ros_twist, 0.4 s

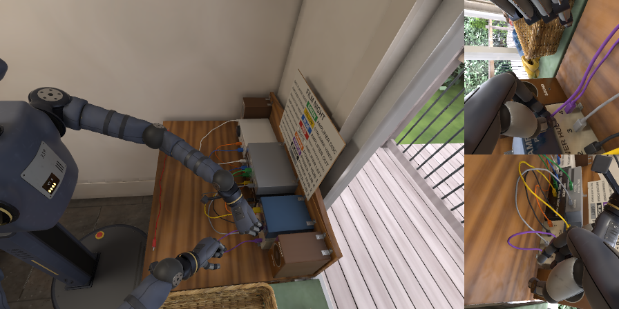R 585 -197 84, 60 -16 -79, 32 95 5, 14, tips 15 26 124, 15 68 125, 6 43 74, -10 40 66, -21 40 59. L 719 -114 105, 65 0 -76, 1 100 0, 0, tips 21 -34 126, 18 -46 124, 6 -44 70, -10 -41 63, -22 -40 56. Base. Camera 532 -439 870, 14 66 -74, 99 -12 9

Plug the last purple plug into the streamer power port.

right_twist: {linear: {x: -0.003, y: 0.000, z: 0.002}, angular: {x: 0.00, y: 0.00, z: 0.00}}
right_gripper: {position: 0.015}
right_thumb: {thumb_x: 0.000, thumb_y: 0.000, thumb_z: 0.000}
right_index: {index_x: 0.000, index_y: 0.000, index_z: 0.000}
right_middle: {middle_x: 0.000, middle_y: 0.000, middle_z: 0.000}
right_ring: {ring_x: 0.000, ring_y: 0.000, ring_z: 0.000}
right_little: {little_x: 0.000, little_y: 0.000, little_z: 0.000}
left_twist: {linear: {x: 0.010, y: 0.001, z: -0.001}, angular: {x: 0.00, y: 0.00, z: 0.00}}
left_gripper: {position: 0.000}
left_thumb: {thumb_x: 0.000, thumb_y: 0.000, thumb_z: 0.000}
left_index: {index_x: 0.000, index_y: 0.000, index_z: 0.000}
left_middle: {middle_x: 0.000, middle_y: 0.000, middle_z: 0.000}
left_ring: {ring_x: 0.000, ring_y: 0.000, ring_z: 0.000}
left_little: {little_x: 0.000, little_y: 0.000, little_z: 0.000}
cmd_vel: {linear: {x: 0.000, y: 0.000}, angular: {z: 0.000}}
